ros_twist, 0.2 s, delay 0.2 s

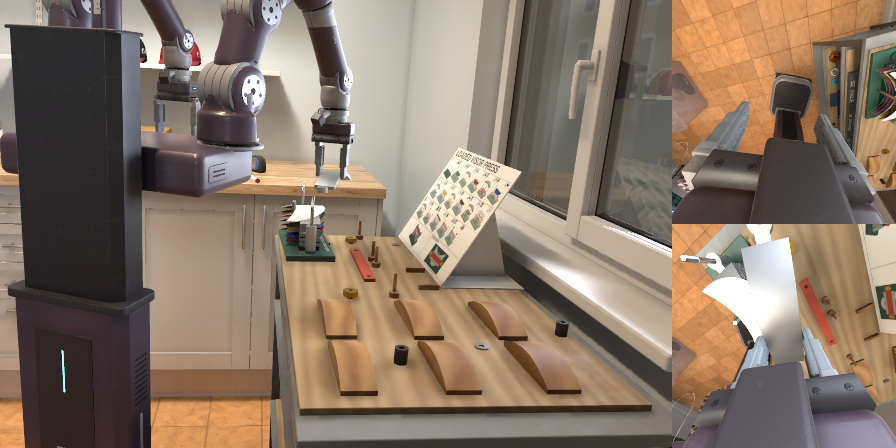R 397 -296 220, 0 -1 -100, 5 -100 1, 50. L 393 130 289, 0 0 -100, 0 -100 0, 94. Base. Camera -1035 -738 455, 93 27 -24, 30 -95 6

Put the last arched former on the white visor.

right_twist: {linear: {x: -0.006, y: 0.039, z: -0.001}, angular: {x: -0.01, y: 0.01, z: 0.61}}
right_gripper: {position: 0.040}
left_twist: {linear: {x: -0.001, y: 0.002, z: 0.000}, angular: {x: 0.00, y: 0.00, z: 0.00}}
left_gripper: {position: 0.094}
cmd_vel: {linear: {x: 0.000, y: 0.000}, angular: {z: 0.00}}
